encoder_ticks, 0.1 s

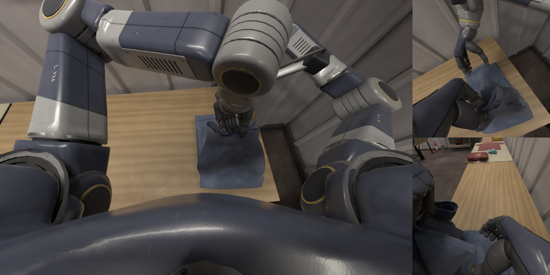R joints 35 79 -75 79 116 -99 -19, 397 -99 1128, -60 -12 -79, 11 97 -24, 66, tips 15 7 125, 21 89 126, 4 88 125, -12 85 121, -27 87 109. L joints -3 105 -74 108 94 -101 126, 262 -93 1195, -37 -22 -90, -90 -14 41, 4, tips 15 -34 126, 21 -52 126, 4 -53 127, -13 -48 122, -28 -49 110. Torso joints 686. Base. Head 0 66. Camera 94 -1 1524, 41 0 -91, 0 -100 0
2442,2948,1189,2946,3369,925,1833,66,15,7,125,21,89,126,4,88,125,-12,85,121,-27,87,109,2015,3246,1210,3277,3120,903,3476,4,15,-34,126,21,-52,126,4,-53,127,-13,-48,122,-28,-49,110,686,0,0,2048,2049,2798

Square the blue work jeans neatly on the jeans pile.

2456,2925,1178,2978,3359,932,1836,59,15,12,125,21,85,126,4,84,125,-12,84,121,-27,85,109,2015,3247,1212,3276,3122,901,3476,0,17,-58,117,20,-39,121,5,-44,122,-13,-47,122,-28,-49,110,686,0,0,2048,2049,2797
